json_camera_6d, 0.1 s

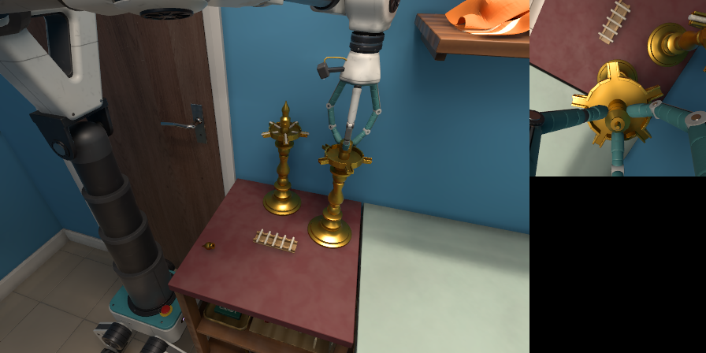R 194 -82 651, 1 80 60, 31 -57 76, 25, tips 0 -19 199, 17 9 199, -17 10 199. Camera 638, -1 -80 -60
{"arm": {"position": [0.194, -0.082, 0.651], "rotation": [-0.950, -0.182, 0.253, 0.312, -0.573, 0.758], "gripper": 0.025, "thumb": [0.000, -0.019, 0.199], "index": [0.017, 0.009, 0.199], "middle": [-0.017, 0.010, 0.199]}}

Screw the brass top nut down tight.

{"arm": {"position": [0.194, -0.082, 0.650], "rotation": [-0.550, -0.500, 0.670, 0.835, -0.336, 0.435], "gripper": 0.010, "thumb": [0.000, -0.011, 0.197], "index": [0.004, 0.004, 0.195], "middle": [-0.006, 0.001, 0.195]}}
